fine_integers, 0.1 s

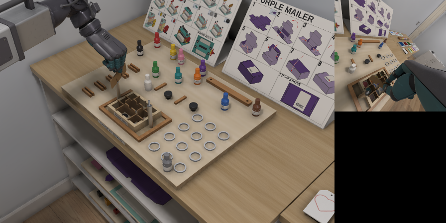R 621 217 182, -4 3 -100, 65 -76 -5, 0, tips 22 42 122, 22 58 122, 5 29 74, -9 31 82, -18 33 72. Base. Camera 372 -724 868, 30 68 -67, 91 -42 -3
62079,21653,18219,-29059,-10826,365,0,2151,4247,12192,2226,5759,12182,513,2879,7424,-876,3109,8158,-1822,3313,7217,0,0,0

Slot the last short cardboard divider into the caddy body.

63463,19260,16716,-29849,-8381,305,0,2185,4516,12104,2194,5485,12159,513,2859,7487,-896,3119,8129,-1831,3305,7242,-5,1,-1
